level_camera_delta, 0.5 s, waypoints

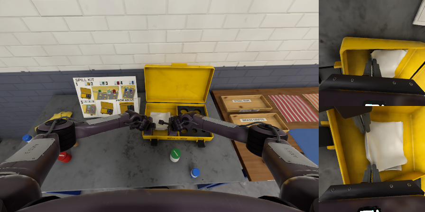R 64 765 405, -20 91 35, 10 -34 94, 3. L -48 765 407, 22 91 35, -5 -34 94, 3. Base. Head 0 52. Camera 798, 0 79 62, 100 0 0

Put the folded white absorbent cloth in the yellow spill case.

R500503496499500500497 L500502498499500500498 B500500500
